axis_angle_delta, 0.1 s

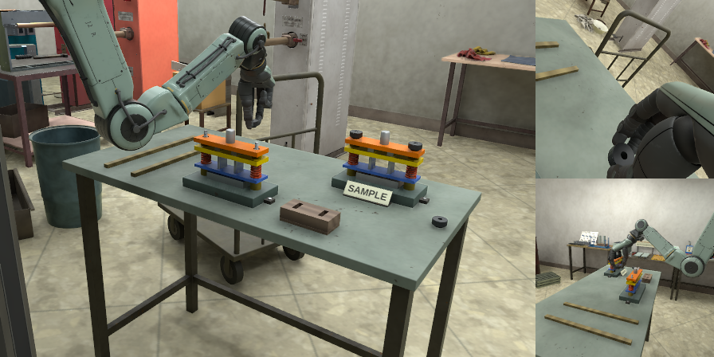R 504 283 167, 1 1 -100, 46 89 1, 23, tips 19 35 149, 31 76 150, 8 78 150, -13 52 68. Base. Camera 218 -998 507, 24 90 -36, 97 -24 4

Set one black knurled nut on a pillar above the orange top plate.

position: -5.0 -0.7 0.8; rotation: -0.07 0.11 0.99 4.0; gripper: 0.9; thumb: 0.2 1.9 -0.6; index: -0.2 -1.0 -0.3; middle: 0.0 -1.0 -0.4; ring: 0.0 -0.1 0.0
base: 0.0 0.0 0.0
